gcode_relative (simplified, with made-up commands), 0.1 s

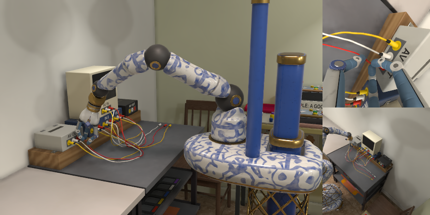R 688 131 105, 42 4 -91, 91 -5 42, 22, tips 0 -37 147, 6 -8 140, -7 -8 140. Base. Camera -210 1329 608, 38 -89 -25, -92 -39 -2

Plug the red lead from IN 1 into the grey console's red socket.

G91 G1 X0.6 Y-0.5 Z-0.2 A-0.1 B-0.7 C-0.2 S10.4
